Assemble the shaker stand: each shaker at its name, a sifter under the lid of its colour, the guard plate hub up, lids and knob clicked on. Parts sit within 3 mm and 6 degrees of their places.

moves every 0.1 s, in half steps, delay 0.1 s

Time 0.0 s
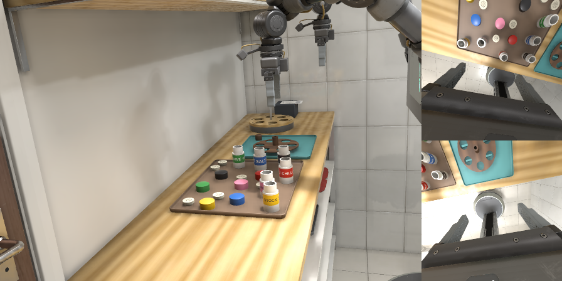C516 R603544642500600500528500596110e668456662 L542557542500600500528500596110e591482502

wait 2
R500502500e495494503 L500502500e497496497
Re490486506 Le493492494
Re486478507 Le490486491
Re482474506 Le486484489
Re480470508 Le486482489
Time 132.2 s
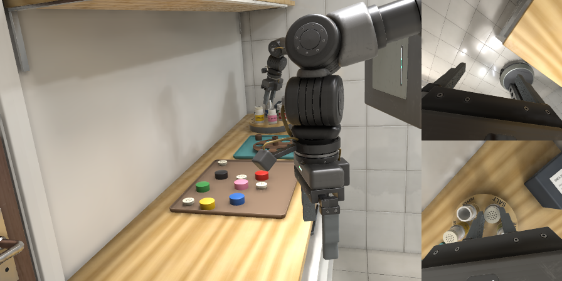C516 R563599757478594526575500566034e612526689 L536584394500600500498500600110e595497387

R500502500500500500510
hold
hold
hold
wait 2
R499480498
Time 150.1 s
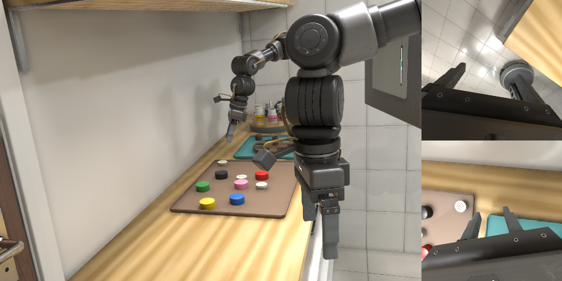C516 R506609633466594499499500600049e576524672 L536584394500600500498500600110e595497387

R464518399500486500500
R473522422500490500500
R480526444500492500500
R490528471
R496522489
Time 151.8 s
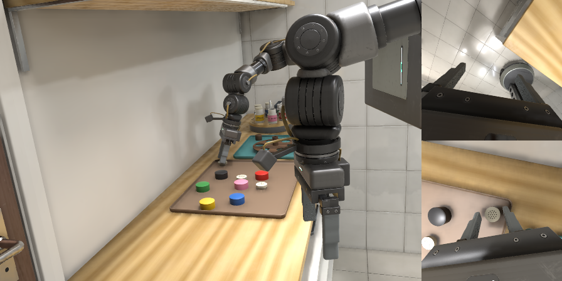C516 R498621612466594496489500599049e560532656 L536584394500600500498500600110e595497387

R501508502
R500504500
hold
hold
R500498500500500500460
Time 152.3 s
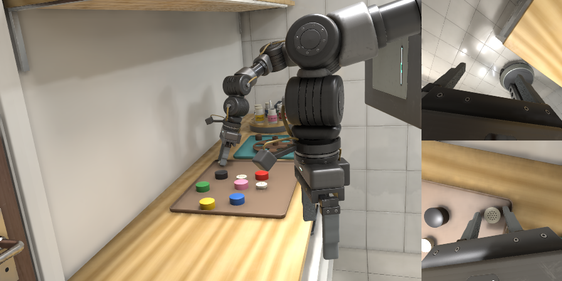C516 R498623612466594496489500599049e560533656 L536584394500600500498500600110e595497387

R500498500500500500460
R502500500500500500460
R502500500500500500465
hold
hold
R500488500e500484502
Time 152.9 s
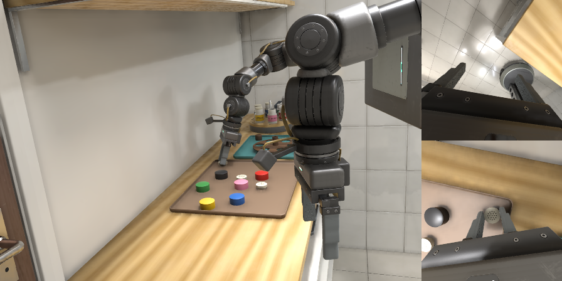C516 R498623612466594496489500599034e560533656 L536584394500600500498500600110e595497387

R500474500
R500462500
R500460500
R500468500
R500480500
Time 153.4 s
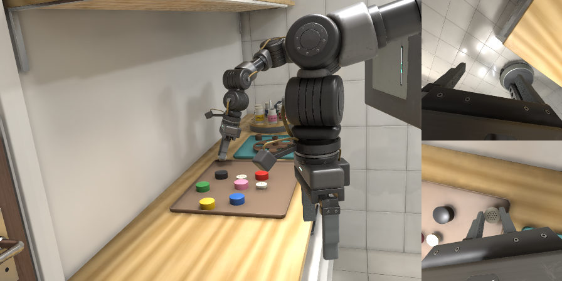C516 R498617612466594496489500599034e561529656 L536584394500600500498500600110e595497387

R500492500
hold
hold
hold
B500500495
B500500481
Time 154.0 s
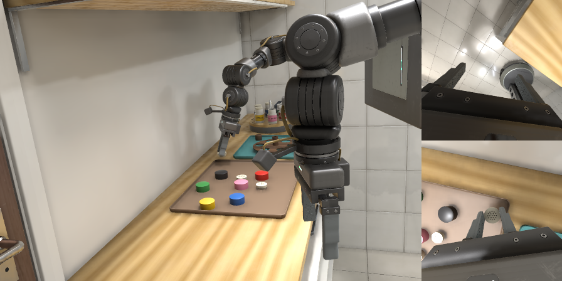C516 R498614612466594496489500599034e561527657 L536584394500600500498500600110e595497387

R501500502 L500500502 B500500462
R501500506 L497498505 B500500447
B500500442
R501500504 B500500447
B500500461
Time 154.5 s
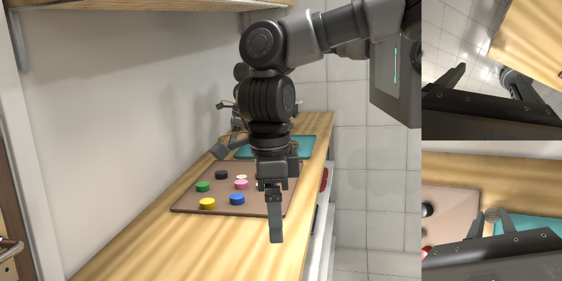C516 R511614633466594501503500600034e579527668 L518584412500600500512500599110e575497397

B500500480
R499498494
R497500493 L502502492
hold
hold
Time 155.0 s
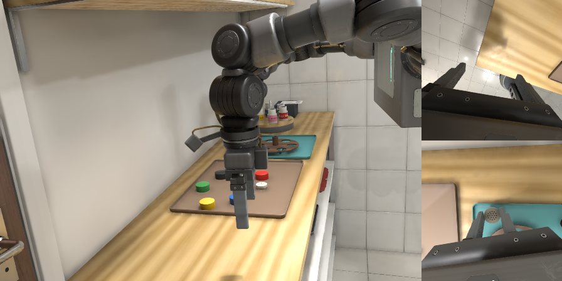C516 R519614642466594504510500599034e589527673 L510584422500600500519500598110e565497403

hold
hold
hold
R504492507
R512486521500502500500
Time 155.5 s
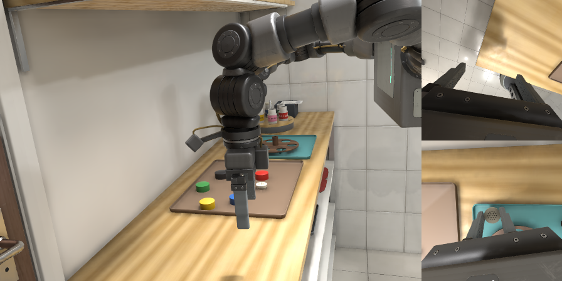C516 R518614642466594503510500600034e589527673 L510584422500600500519500598110e566497403

R526480549500506500500
R542476575500510500500
R551474592500512500500
R554472597500512500500
R553470599500512500500e581484541
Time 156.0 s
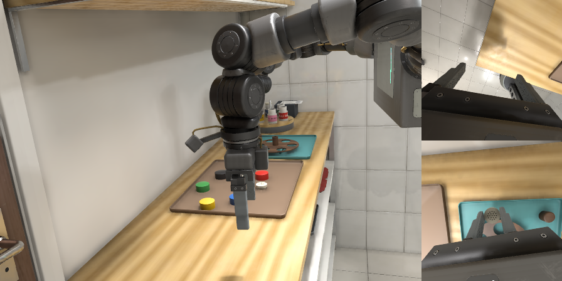C516 R526609656466594506516500599034e600525681 L510584422500600500519500598110e566497403

R553470599500512500500e576480534
R552472596500512500500
R553472599500512500500
R551468598500510500500
R555472599500512498500
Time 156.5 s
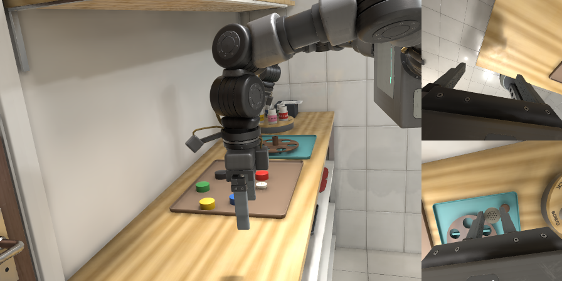C516 R539601681467594509526500597034e620522690 L510584422500600500519500598110e566497403

R553474599500512498500
R553472599500512500500
R553474599502512500500
R555476599502514500500
R553480599500514500500
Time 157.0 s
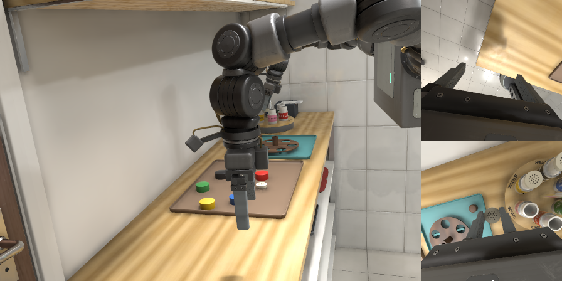C516 R553594707468594512536500593034e636522693 L510584422500600500519500598110e566497403

R553486599500512500500
R555492601502512499500e520496501
R555494599502512499500e512494501
R550492594502510500500e502492499
R546496585500510500500e494500501
